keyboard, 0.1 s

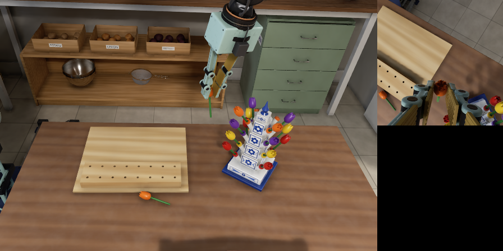R 98 577 819, -18 98 8, 89 13 44, 23. Base. Camera 870, 3 66 75, 100 -5 0

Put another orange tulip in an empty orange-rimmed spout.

> d25 r8 w8 e4 l2 x6
